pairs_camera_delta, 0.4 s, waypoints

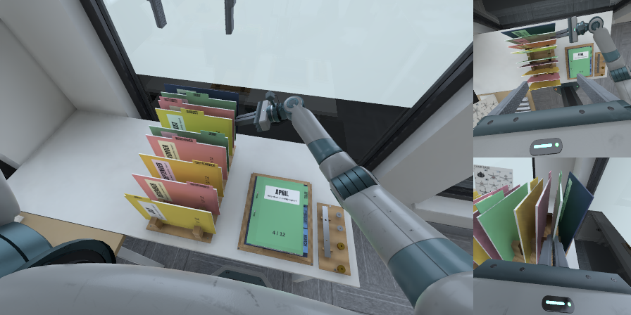R -23 -145 822, -89 11 44, 20 -77 60, 4. L -82 -262 384, 0 58 82, 98 16 -12, 128. Base. Head 12 54. Camera 819, 0 -58 -82

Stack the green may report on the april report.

R: position x=+113 y=-31 z=-75 rotation rx=+0.0 ry=-0.1 rz=+0.0 grip=-4 | L: position x=+1 y=+0 z=+0 rotation rx=+0.1 ry=-0.1 rz=+0.0 | base forward=+0 left=+0 turn_left=+0.0
